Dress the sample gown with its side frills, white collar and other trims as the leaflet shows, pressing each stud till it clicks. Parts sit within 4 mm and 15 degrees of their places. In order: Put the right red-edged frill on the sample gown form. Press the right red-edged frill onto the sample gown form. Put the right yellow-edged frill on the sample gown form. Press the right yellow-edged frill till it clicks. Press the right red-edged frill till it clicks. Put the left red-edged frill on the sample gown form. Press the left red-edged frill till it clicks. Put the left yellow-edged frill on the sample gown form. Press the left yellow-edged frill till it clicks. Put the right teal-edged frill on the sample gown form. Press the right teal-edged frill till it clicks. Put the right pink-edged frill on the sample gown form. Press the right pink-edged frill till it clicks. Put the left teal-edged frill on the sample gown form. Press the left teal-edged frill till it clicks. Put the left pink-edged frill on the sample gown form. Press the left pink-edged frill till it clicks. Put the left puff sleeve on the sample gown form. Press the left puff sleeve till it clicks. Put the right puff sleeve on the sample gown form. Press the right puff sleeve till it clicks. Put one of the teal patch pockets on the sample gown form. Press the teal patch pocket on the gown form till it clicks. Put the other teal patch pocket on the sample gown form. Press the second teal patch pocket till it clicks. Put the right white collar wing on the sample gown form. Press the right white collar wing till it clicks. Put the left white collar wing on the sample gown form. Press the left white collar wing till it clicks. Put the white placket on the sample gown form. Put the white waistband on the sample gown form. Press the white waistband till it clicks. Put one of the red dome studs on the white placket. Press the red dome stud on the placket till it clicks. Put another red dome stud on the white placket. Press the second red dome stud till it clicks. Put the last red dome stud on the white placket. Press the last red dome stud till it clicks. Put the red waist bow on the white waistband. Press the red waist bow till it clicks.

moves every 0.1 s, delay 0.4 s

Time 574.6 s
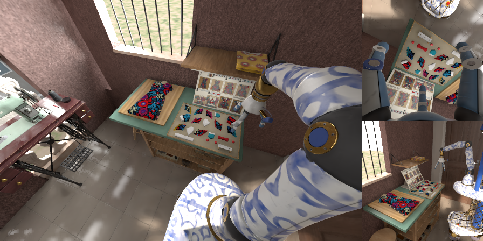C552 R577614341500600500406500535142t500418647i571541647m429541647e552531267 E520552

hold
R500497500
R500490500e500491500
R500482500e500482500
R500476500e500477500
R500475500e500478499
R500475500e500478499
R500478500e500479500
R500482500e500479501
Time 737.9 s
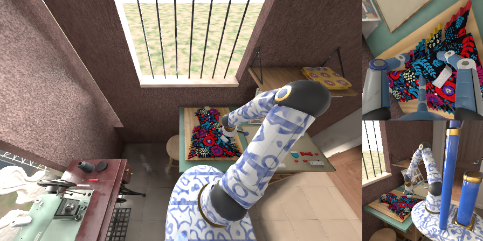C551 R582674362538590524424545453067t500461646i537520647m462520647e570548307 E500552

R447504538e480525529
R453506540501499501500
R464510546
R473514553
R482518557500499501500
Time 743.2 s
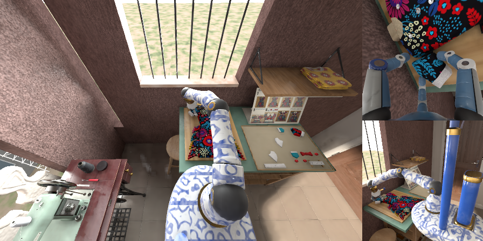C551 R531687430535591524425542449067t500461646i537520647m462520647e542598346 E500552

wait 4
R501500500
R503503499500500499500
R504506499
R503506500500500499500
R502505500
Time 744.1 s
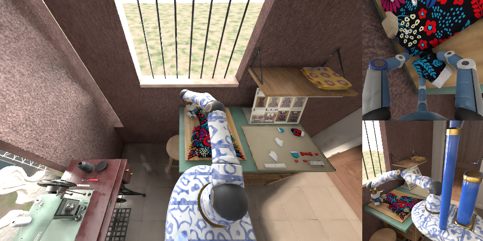C551 R530690430536590525425543450067t500461646i537520647m462520647e539602347 E500552

hold
hold
R500500500
hold
hold
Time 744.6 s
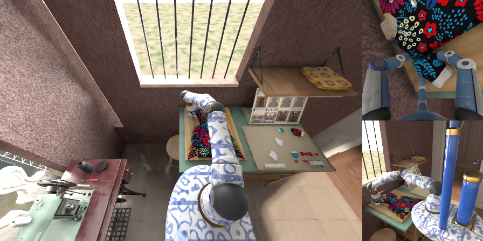C551 R532692430537590525426544450067t500461646i537520647m462520647e539603347 E500552

R500502500
R500504500t500498500i499501500m501501500
Rt500494500i501502500m499502500
Rt500493500i503503500m498503500
R500495500m498502500
R499491500500500501500t500497500
R495491497496500506500
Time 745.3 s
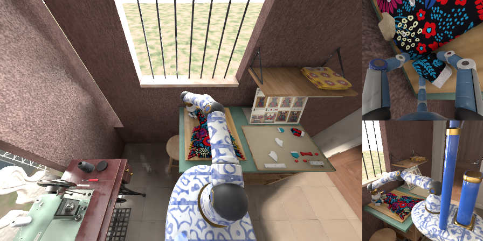C551 R532693430537590525426544450067t500461646i537520647m462521647e539604347 E500552

R491493493492500512500
R488494491489500517500
R487495491487500519500
R488496491487500518500
R489497493490500515500
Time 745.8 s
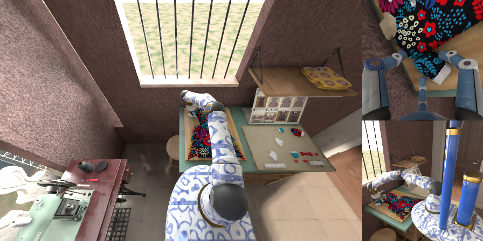C551 R531691430534591523424541449076t500454646i540523647m460523647e540602347 E500552

R493500495493500510500
R497504497496500505500
R499506499
R500506499500500501500
R500507500
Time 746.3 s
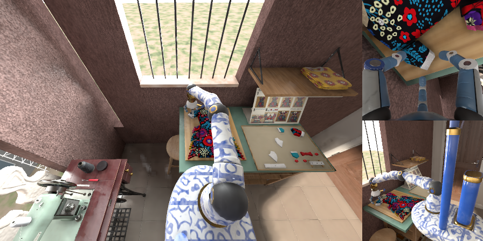C551 R524689425506600504417507444076t500454646i540523647m460523647e544607347 E500552

R500508500
R500510500
R500514500
R500514500t500500501
hold
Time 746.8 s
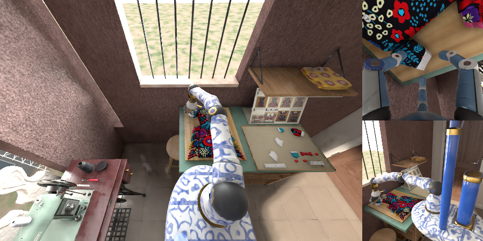C551 R523692424501600500417501444076t500454646i540523647m460523647e544610348 E500552

hold
Rt500497503
R499510498t500495503m499501500
R499504499498500502500t500494503
R501498499499500501500t500494503
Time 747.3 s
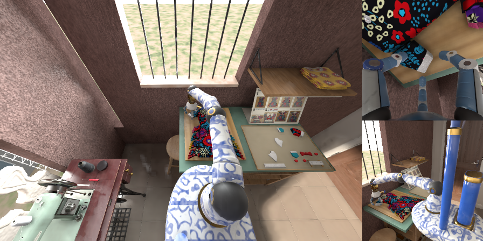C551 R523693425503600503417504445075t500456645i540523647m460523647e543611349 E500552

R502493499499500502500t500493502
R504488497499502504500
R512485491499507505500t500501499
R523485485500514505500t500503498e542476491
R538486478502522506500
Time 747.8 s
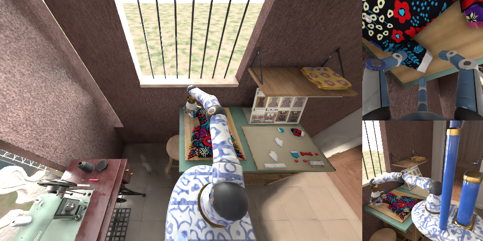C551 R523693424505600503417505445077t500453648i540523647m460523647e544609348 E500552

R549489474502528507500
R557493473502533509500
R558498475501535509500
R560500475500536510500
R559500476499536511500
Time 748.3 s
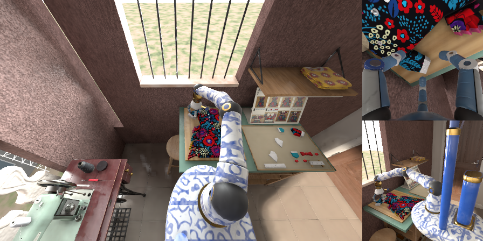C551 R532686419498600504408499462078t500452647i540523647m460524647e560599343 E500552

R560500476498536511500e541495467
R560501477497535511500
R559501477497535512500
R559502476496535513500
R559501476495534513500
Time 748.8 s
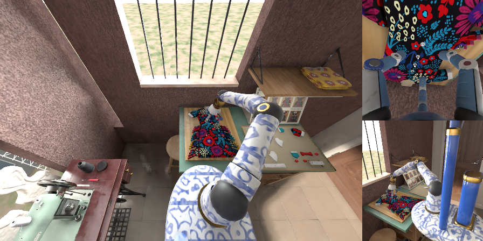C551 R559685407487599511402486516078t500452647i540523647m460524647e586586327 E500552

R559501477495533513500
R555501479495531513500
R549502481495528512500e517513478
R536502485495521509500e513514485
R523501491497513505500e507508492
